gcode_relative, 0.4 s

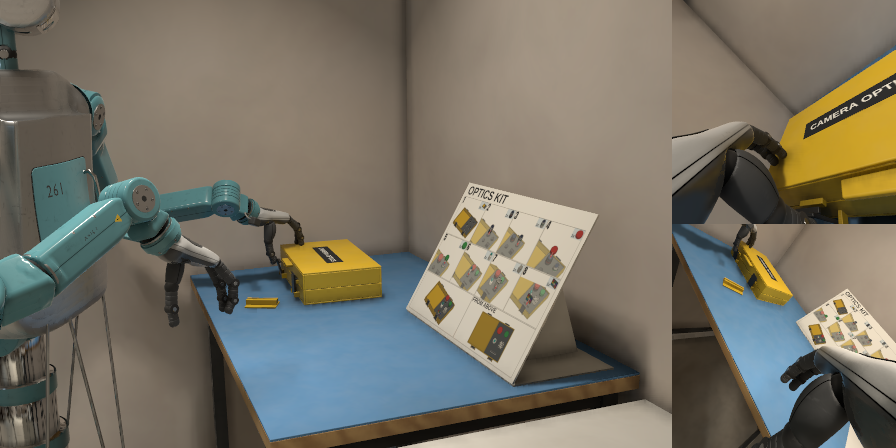R 378 -97 124, 4 -2 -100, 70 71 1, 78, tips 15 0 124, 21 93 126, 4 93 125. L 414 551 74, 21 24 -95, -62 -72 -32, 78, tips 15 -1 125, 21 -94 125, 4 -94 124. Base. Camera 708 -1186 480, -9 98 -19, 100 9 -3

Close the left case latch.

T1 G91 G1 X0.0 Y0.0 Z0.0 A0.0 B0.0 C0.0 S78.2
T2 G91 G1 X0.4 Y0.3 Z-3.5 A-0.9 B0.8 C0.0 S62.5
T2 M100 (thumb) -0.3 2.7 -1.1
T2 M100 (index) -0.1 7.9 1.1
T2 M100 (middle) -0.1 7.0 -0.1
